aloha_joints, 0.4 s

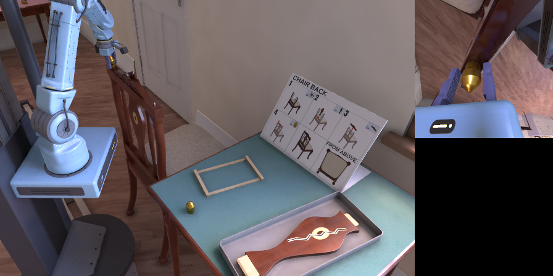R joints -54 22 32 112 -31 59 -90, 140 428 979, 0 -1 -100, -20 -98 1, 44. Torso joints 473. Base. Camera 572 -908 1645, -1 78 -62, 100 1 0
[-0.946, 0.378, 0.559, 1.959, -0.534, 1.036, -1.575, 0.62, 0.473, 0.000, 0.000, 0.000]

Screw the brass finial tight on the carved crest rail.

[-0.788, 0.433, 0.739, 1.936, -0.655, 1.077, -2.368, 0.62, 0.473, 0.000, 0.000, 0.000]
